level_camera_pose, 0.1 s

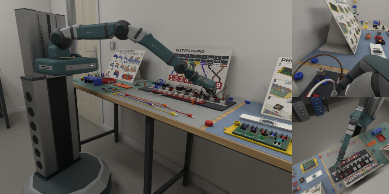R 375 241 964, 49 75 44, 68 -2 -73, 1, tips 16 35 124, 16 58 126, 6 45 64. Base. Camera 297, 1 27 96, 100 -3 0
R594560491549575544568498427001t500500500i500500500m500500500 B500500500

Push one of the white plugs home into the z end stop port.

R594561491549575543569497427000t501508498i501493498m500499501
